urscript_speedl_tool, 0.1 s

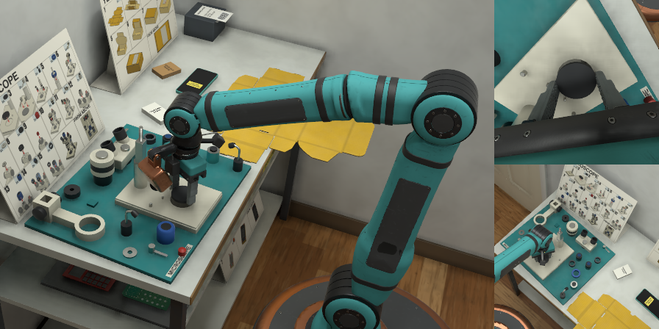R -47 1101 1260, 0 100 0, 64 -1 -77, 56. Camera 1158, 6 62 78, 100 -10 0

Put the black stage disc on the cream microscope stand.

speedl(in_tool([-0.001, -0.010, 0.020, 0.00, 0.00, 0.00]), a=5)
rq_move(190)
